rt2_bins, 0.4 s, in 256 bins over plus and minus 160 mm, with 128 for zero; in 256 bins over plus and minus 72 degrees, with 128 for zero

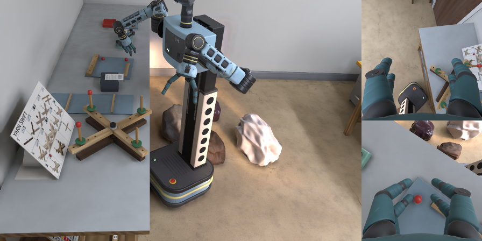R 78 -596 79, -42 -3 -91, -7 100 0, 37, tips 19 -27 131, 19 26 131, -19 26 131, -19 -27 131. L 401 470 436, 42 24 -88, 73 -67 16, 112, tips 19 66 131, 19 -66 131, -19 -66 131, -19 66 131. Base. Camera 1085 1386 1196, -48 -63 -61, -83 56 7

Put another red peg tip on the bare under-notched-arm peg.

0 134 124 124 128 128 128 170 128 128 128 128 128 128 128 128 128 128 128 128 128 128 128 128 128 128 0 128 128 128 128 128 128 128 128 128 128 128 128 128 128 128
